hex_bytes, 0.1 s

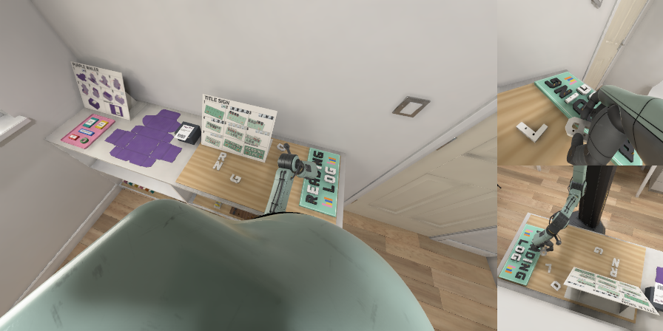R 282 775 434, -1 97 25, 100 0 1, 20, tips 22 30 129, 23 83 131, 8 54 76, -13 51 67. Base. Head 41 58. Camera 843, 0 85 52, 100 0 0

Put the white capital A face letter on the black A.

7E38357FA8397E9728F6C800800800800800800800800800800800800800800800800800
